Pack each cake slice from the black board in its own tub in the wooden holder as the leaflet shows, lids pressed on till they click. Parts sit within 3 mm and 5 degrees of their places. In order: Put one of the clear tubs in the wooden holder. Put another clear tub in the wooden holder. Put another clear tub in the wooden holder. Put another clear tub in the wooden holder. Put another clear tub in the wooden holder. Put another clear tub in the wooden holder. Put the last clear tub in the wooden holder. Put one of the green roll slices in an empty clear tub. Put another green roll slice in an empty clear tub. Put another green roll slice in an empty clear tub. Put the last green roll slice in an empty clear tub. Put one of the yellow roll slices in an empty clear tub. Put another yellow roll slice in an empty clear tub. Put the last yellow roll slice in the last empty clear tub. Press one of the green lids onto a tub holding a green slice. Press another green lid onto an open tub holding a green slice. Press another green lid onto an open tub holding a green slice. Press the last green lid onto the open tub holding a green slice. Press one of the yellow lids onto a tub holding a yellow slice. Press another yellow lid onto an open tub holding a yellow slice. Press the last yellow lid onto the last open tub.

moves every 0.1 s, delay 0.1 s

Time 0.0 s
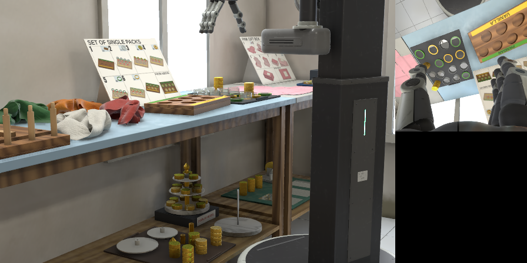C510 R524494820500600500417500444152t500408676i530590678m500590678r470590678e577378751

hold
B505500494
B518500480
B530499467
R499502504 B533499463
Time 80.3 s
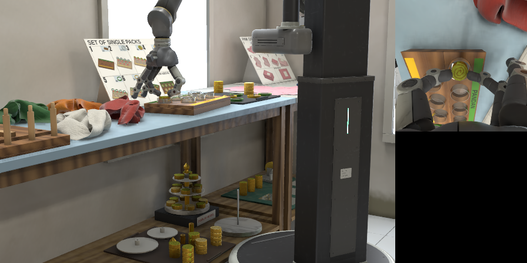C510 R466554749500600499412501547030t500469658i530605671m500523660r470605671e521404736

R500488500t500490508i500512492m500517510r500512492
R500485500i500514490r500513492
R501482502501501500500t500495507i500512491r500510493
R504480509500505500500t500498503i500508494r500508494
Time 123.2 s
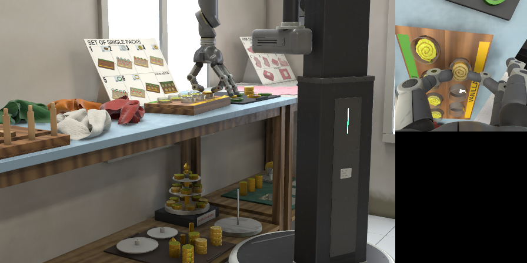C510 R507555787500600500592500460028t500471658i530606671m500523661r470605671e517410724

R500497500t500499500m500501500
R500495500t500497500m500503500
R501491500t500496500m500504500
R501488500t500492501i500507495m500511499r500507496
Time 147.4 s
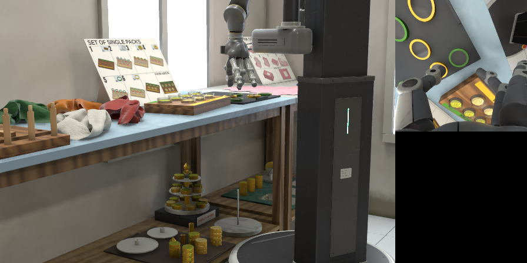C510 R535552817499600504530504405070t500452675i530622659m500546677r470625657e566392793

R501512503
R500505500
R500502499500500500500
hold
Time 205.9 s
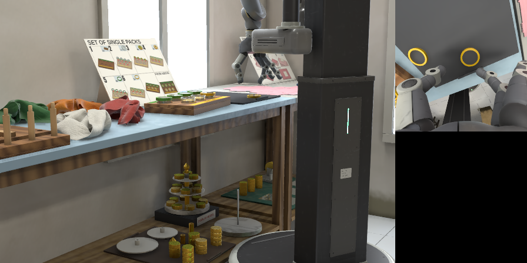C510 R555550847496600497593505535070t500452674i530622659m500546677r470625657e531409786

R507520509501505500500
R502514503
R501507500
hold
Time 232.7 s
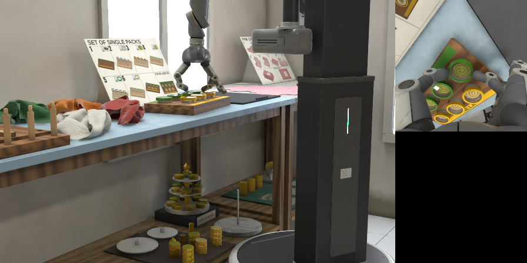C510 R494555805495600499598505518051t500461661i530616665m500535663r470613667e514411743

R500497500t500484515i500507494m500511514r500509493
R501493500t500482513i500505496m500517512r500508493
R501490499t500486508i500503497m500512505r500505496
R500486499r500504497
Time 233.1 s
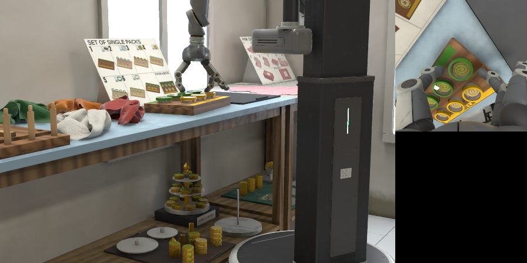C510 R494552804495600499598505518085t500444675i530622660m500553677r470623659e516409742

R500481500
R500477500i500504496
R500473500
R500466497
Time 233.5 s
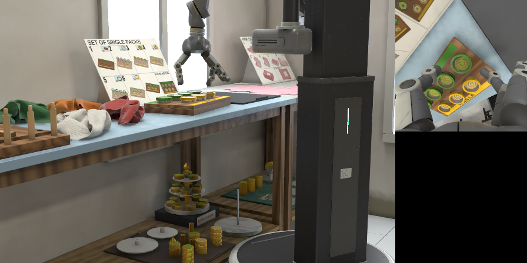C510 R494542804495600499598505518090t500442676i530622660m500555678r470624657e521403739

R500458494
R500456487
R500459480e527480475
R500468474e525484475
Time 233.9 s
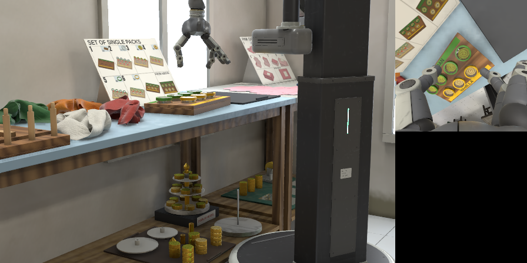C510 R494523799495600499598505518089t500442676i530622660m500555678r470624657e533393730

R500480471e522488479
R501491476e515493485
R500499484e507498491
R500502491e501500496
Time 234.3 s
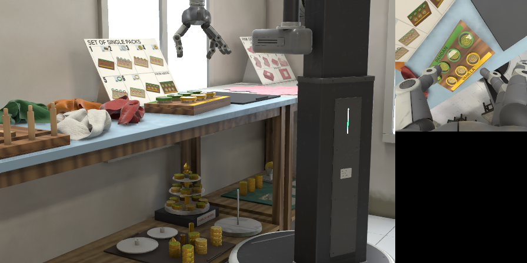C510 R494518789495600500598505518089t500442676i530622660m500555678r470624657e540389723

Re499500499
hold
hold
hold
R500500500
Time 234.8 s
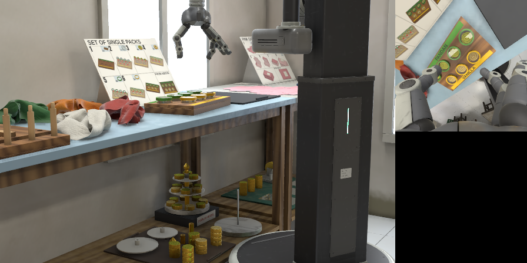C510 R494518788495600499598505518089t500442676i530622660m500555678r470624657e540389722

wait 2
R500495502500499499500
R500491505500497499500
R499493510500489500500
R499498517500481500500
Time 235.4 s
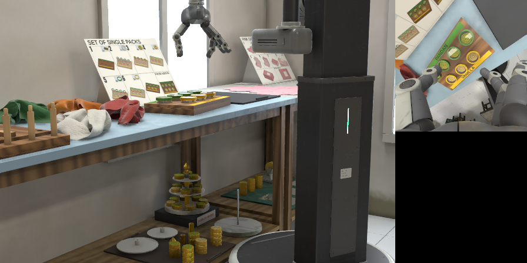C510 R494516789496600499597504523089t500442676i530622660m500555678r470624657e541388725

R498502520500475499500
R499506519501470499500
R499508517501468500500
R499509515500468500500
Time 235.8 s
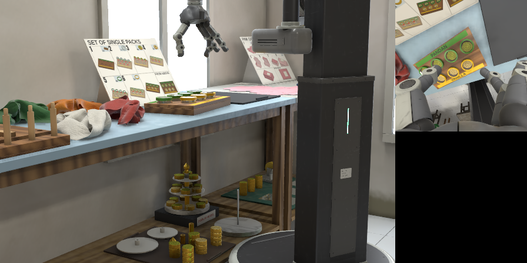C510 R493518797498600498580503560089t500442676i530622660m500555678r470624657e539389735

R500512513500468500500
R500514512501469500500
R499516511501468500500
R499520509501468500500
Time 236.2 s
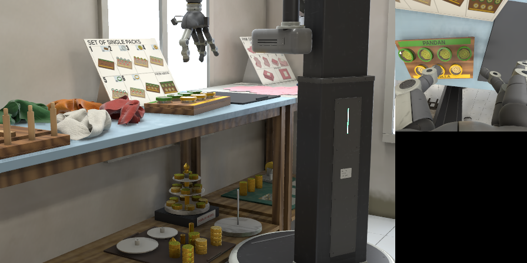C510 R493523803500600498541502591089t500442676i530622660m500555678r470624657e536390744

R500526509501469500500
R500531508502470501500
R500534506501477501500
R500533503501486500500
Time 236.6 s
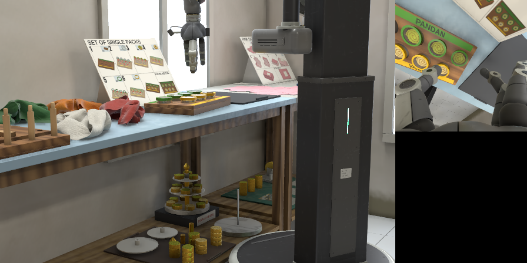C510 R493536807500600500494501600089t500442676i530622660m500555678r470624657e530396753

R500524502501493501500
R500515500
R501507500
hold
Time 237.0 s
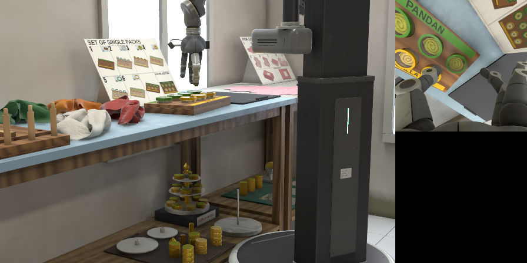C510 R493546808500600500485500599089t500442676i530622660m500555678r470624657e527399756

R500499500500500500500
hold
R500500500
hold
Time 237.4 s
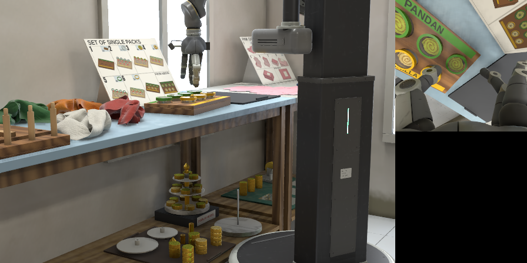C510 R493546808500600500485500599089t500442676i530622660m500555678r470624657e527399756

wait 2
R500506500e495505499
R500513500
R500515500
R501513500
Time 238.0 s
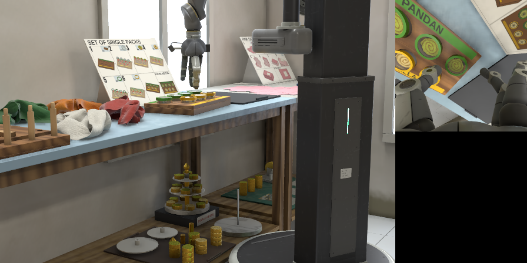C510 R493550808500600500485500599089t500442676i530622660m500555678r470624657e524402757

R501510499
R500507500
R500505500
R500503500
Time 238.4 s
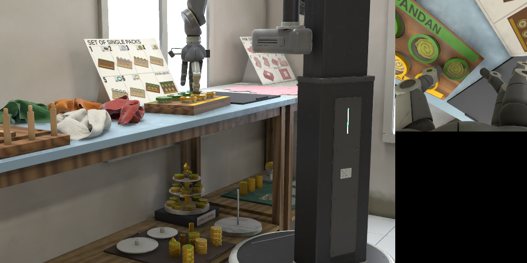C510 R493553808500600500485500599089t500442676i530622660m500555678r470624657e523404759

R500501501
R500500502
R500500502
hold
